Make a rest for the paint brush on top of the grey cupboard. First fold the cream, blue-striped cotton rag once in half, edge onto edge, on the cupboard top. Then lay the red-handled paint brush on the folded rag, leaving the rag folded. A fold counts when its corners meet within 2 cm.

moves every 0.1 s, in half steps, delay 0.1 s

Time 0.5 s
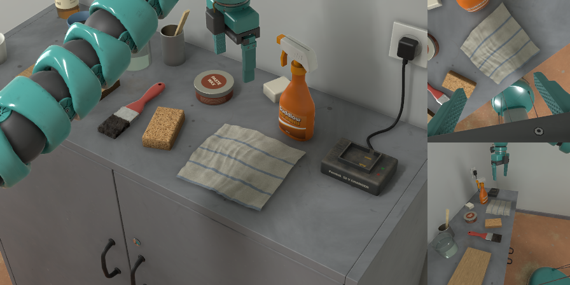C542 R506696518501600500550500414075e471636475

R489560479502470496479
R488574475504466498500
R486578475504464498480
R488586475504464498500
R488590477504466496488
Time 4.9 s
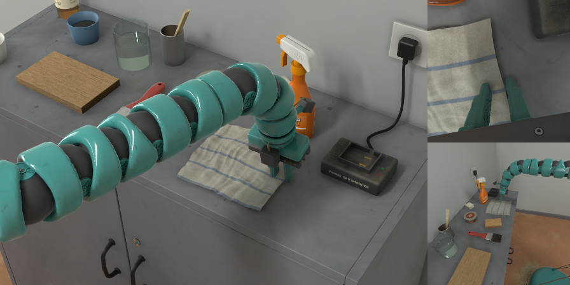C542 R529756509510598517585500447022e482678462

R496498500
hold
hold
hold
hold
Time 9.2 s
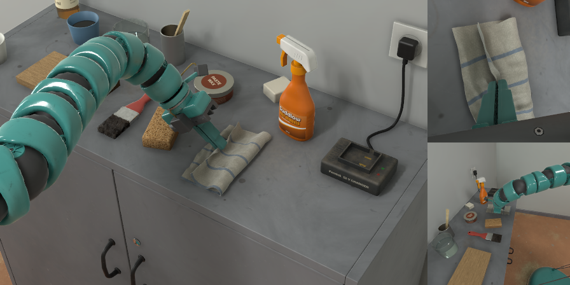C542 R498752528559580486569442457001e443678489

hold
hold
hold
hold
R500500496
hold
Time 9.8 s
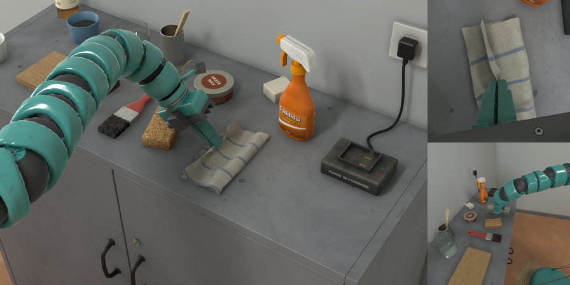C542 R497752529557581488570444456001e443678488

hold
hold
hold
hold
R490504505505500510500
R481508513512502523500
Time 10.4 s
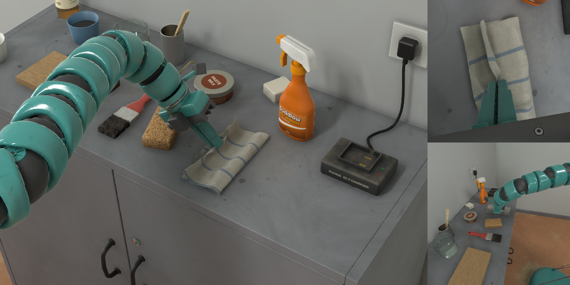C542 R497752529557582488571445456001e443678488

R481508515516502525500
R483506513515500521510
R489500509509500513507
R494496504504500506512
R494494502
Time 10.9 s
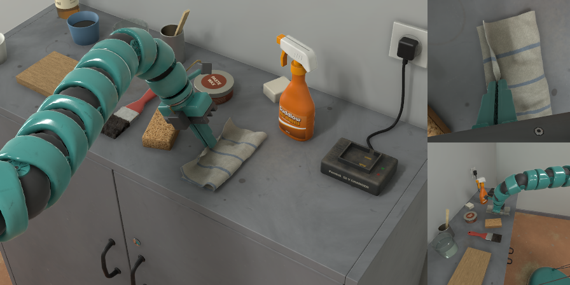C542 R493753532541591497578462450011e447679484

R496492500
hold
R498496500
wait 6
R496496502
hold
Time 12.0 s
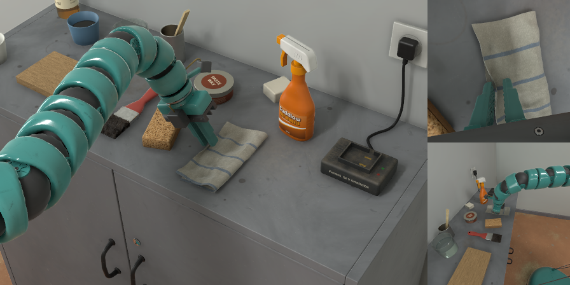C542 R493753532541591497578463450013e447679484

hold
hold
R490474497
R482452495500500500512
R477444486501500508500
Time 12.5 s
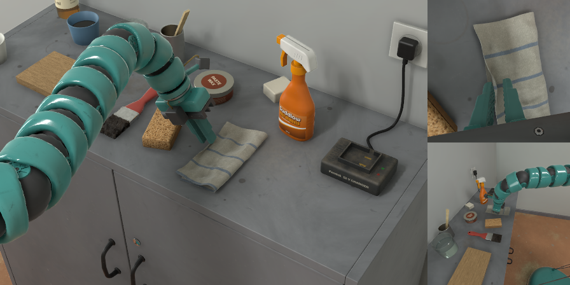C542 R492749532541591497579463450013e447678483

R475452478503502518528
R478464474504502526500
R478474474506502530526
R478482472506502534500
R476482472506502534509
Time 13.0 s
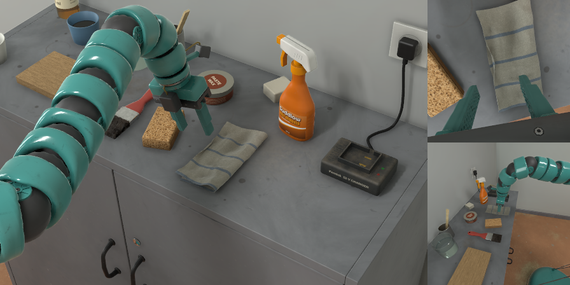C542 R486739526523597501583481448057e449674476

R480484473504502530500
R483488479504502522500
R489496487501502514500
R494496498
hold
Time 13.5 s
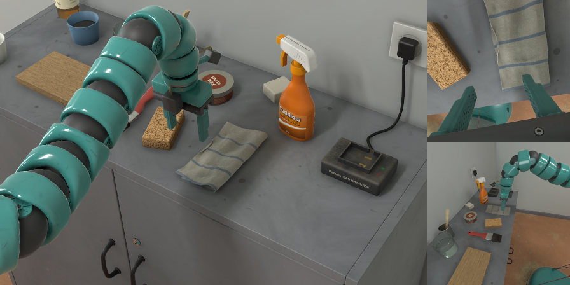C542 R482736521503600505584500446066e454676470

hold
hold
R484502523504500496497
R470506550508500495493
R459506573511500493500
R456506583513500491489
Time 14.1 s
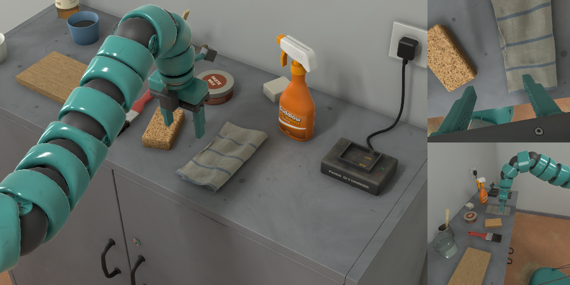C542 R479737528505600508584500446066e450677475

R454508585515502489500
R454508587517502489496
R454508587517502489500
R452510587517502489495
R452514585517502489500
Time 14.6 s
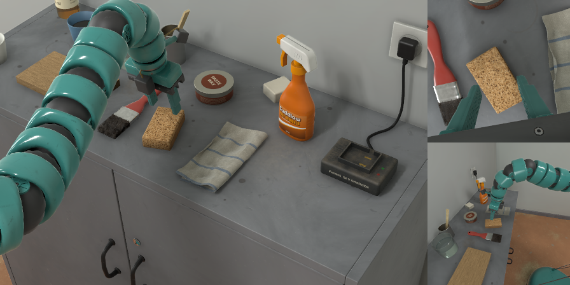C542 R468739548513597519584500446051e442678484

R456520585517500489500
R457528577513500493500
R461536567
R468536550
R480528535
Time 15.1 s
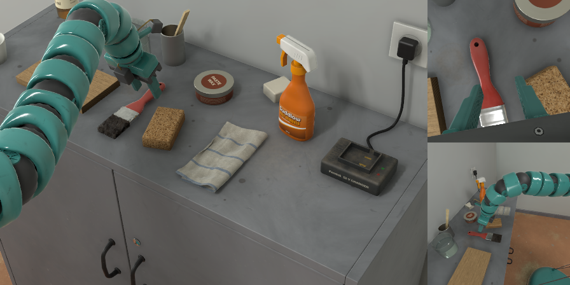C542 R457745569519594529584500445046e433680496

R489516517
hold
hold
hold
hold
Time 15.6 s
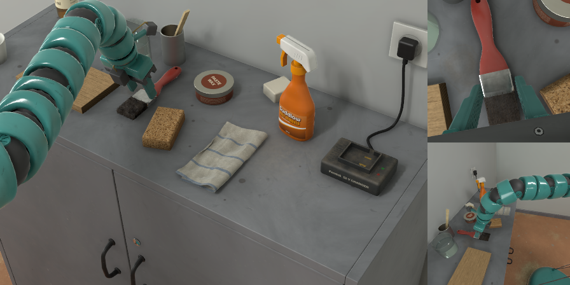C542 R454750574519594529583500445046e430680501

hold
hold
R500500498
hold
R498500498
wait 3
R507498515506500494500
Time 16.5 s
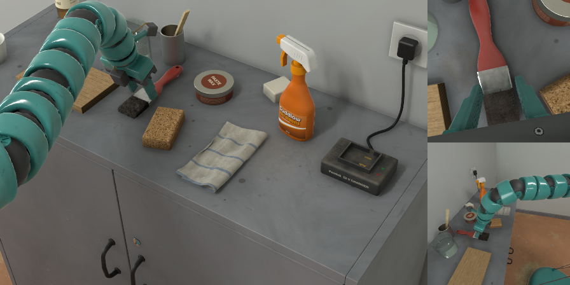C542 R455750574519594529583500445046e430681501

R516498531515500489500
R521498544519500487500
R527498550523500486500
R526496552525498484500
R525498546521498485500
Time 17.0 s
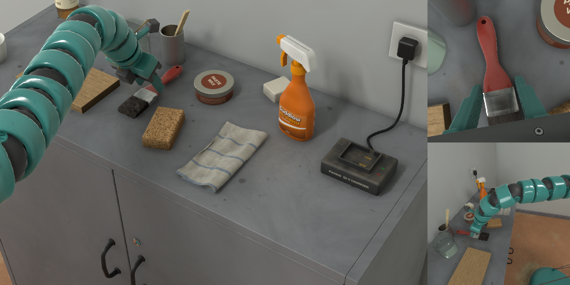C542 R459750582527587540583500445046e429683503

R519498539517500487500
R514496531515500491500
R505498514
R502496504
R498498500502500498500
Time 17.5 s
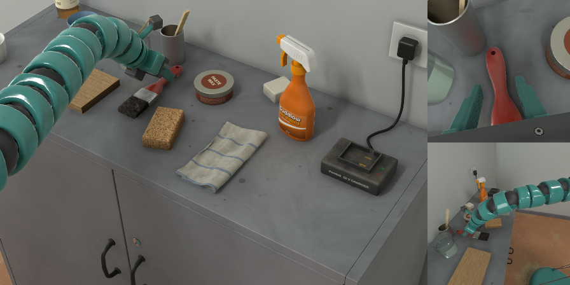C542 R464750591534579552584500445046e428686505

R498498500
hold
R498502500500500500495
R498514498
R498522498500500500492
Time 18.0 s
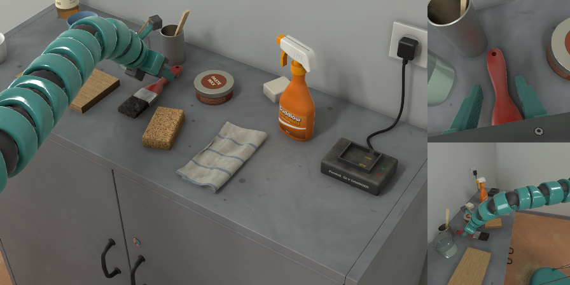C542 R464750591535578552584500445046e428687505

R500522498
R498512500
R498504498
hold
hold
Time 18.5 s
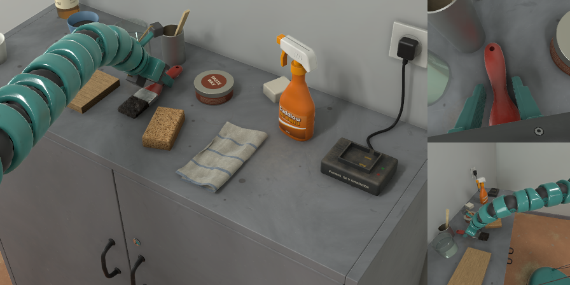C542 R464755591534578552584500445038e427688506

R498498500502500500462
hold
hold
hold
hold
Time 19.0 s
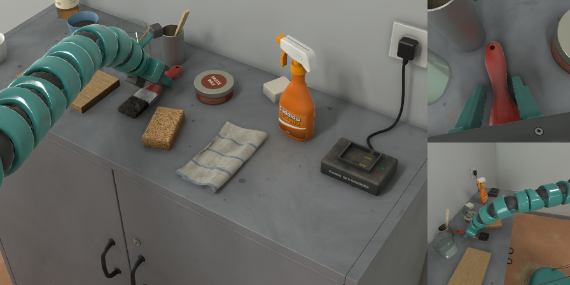C542 R464755591534578553584500445036e427689506

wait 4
R498496498
hold
R498496498
hold
hold
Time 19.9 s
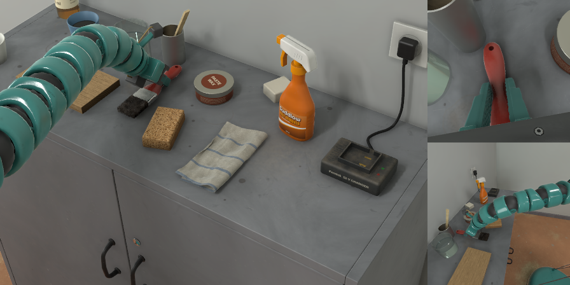C542 R464755591534578553584500445020e427689506

R502468494
R509442487
R520430467500498500500e531478460
R532434450e536486446
R545454431e539504437
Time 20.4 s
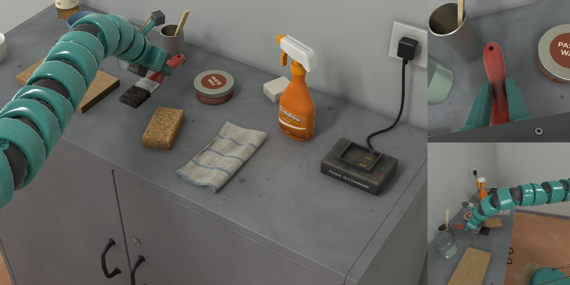C542 R467743587535577553584500445020e430687501

R556480418e535522430
R564492412498498500500e531526428
R563500408e529524430
R565500408
R562500410
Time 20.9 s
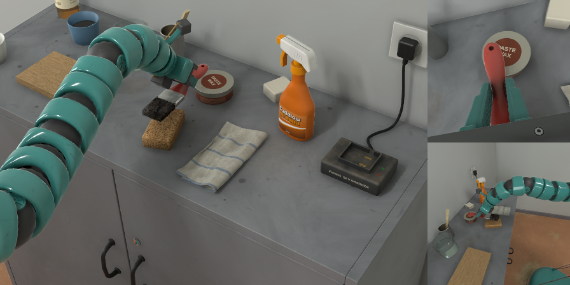C542 R483739566534578553584500446020e438691482

R562500414e507528454
R562502414e492542475
R558522416e487554485
R556536420498500500500e501558486
R545542431e511556487
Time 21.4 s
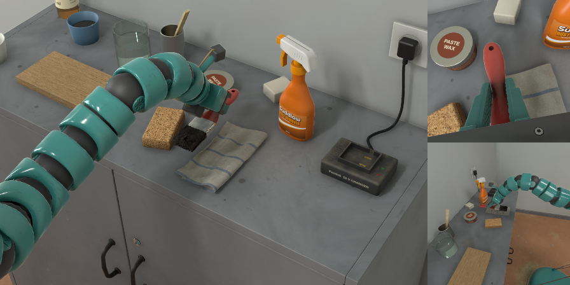C542 R500741543533578553585500447020e439700472

R534540448e515544483
R518526471
R505510488
hold
hold
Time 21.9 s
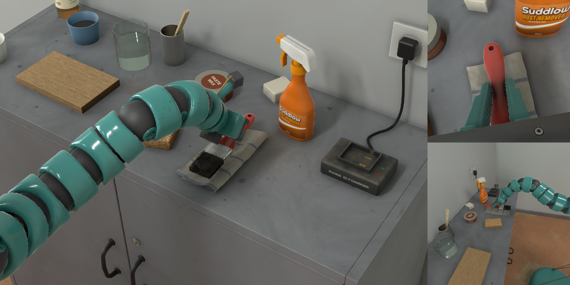C542 R506748534533578553585500447020e441709468

R498500502
hold
R498498500
R496502500
R496514500
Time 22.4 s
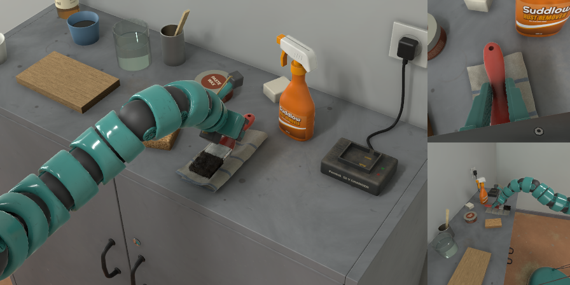C542 R506748534533578553585500447020e441709468

R494526500
R494526498
R496520500500500500526
hold
hold
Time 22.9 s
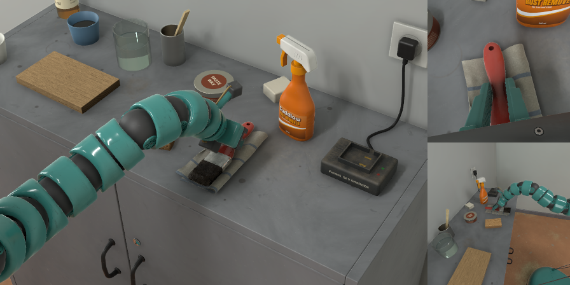C542 R506754534533578553585500447020e440712467

R496498500
hold
hold
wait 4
R496500502
hold
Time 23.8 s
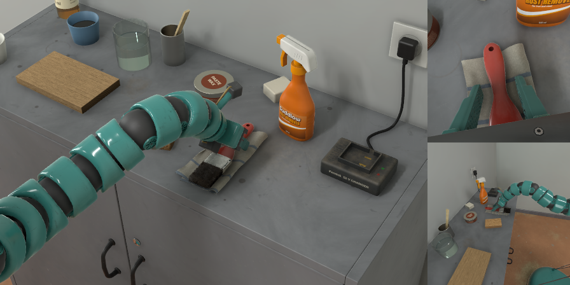C542 R506754534533578553585500447046e440712467

hold
R498498502
hold
hold
R491472491
R483446481
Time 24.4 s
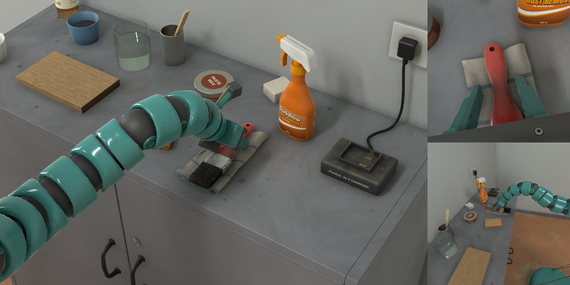C542 R505754534533578553585500447046e440712467

R476430474498500502500
R470436472490500505505
R470450474479500511500
R473464478473500516509
R474474476467500520500
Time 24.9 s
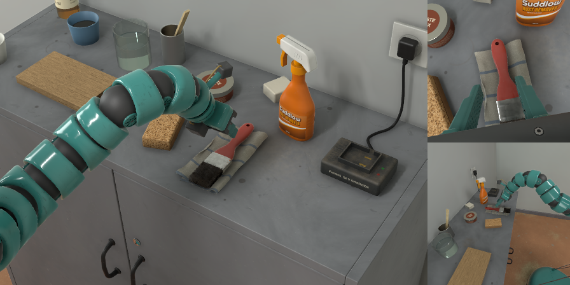C542 R499739527529584546585500447046e435704471

R470474474466500522514
R466472472466500522500
R466470474466500522504e548434503
R468474474469500520500e555426484
R472472476473500516500e564418468
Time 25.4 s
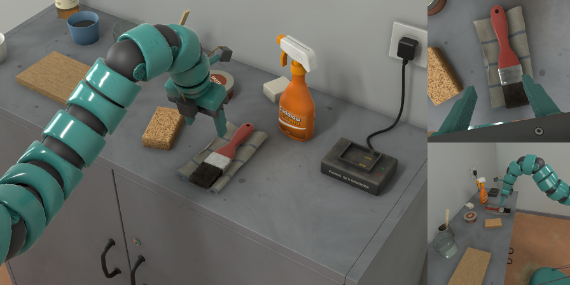C542 R492732521512597519585500447064e444689475

R474478474475500514500e565422466
R476484474479500515500e560436478
R481490479485502511500e541456487
hold
R496496498498500502500
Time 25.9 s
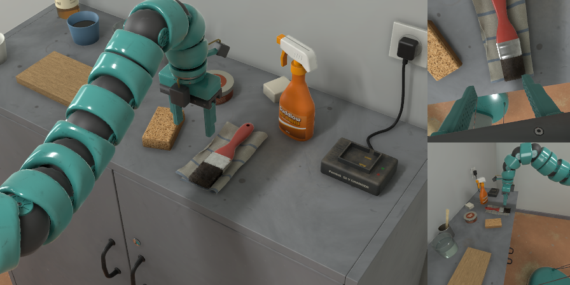C542 R486728516502600502585500447064e457672469

hold
hold
hold
hold
R498498500
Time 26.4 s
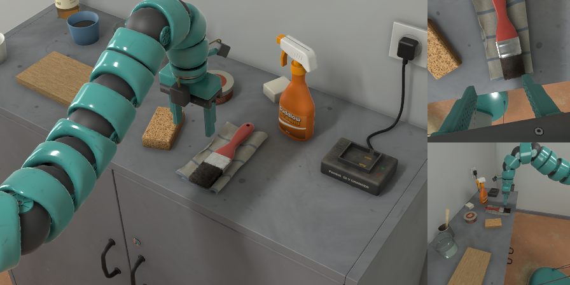C542 R486728516501600501585500447064e458671468

hold
hold
hold
hold
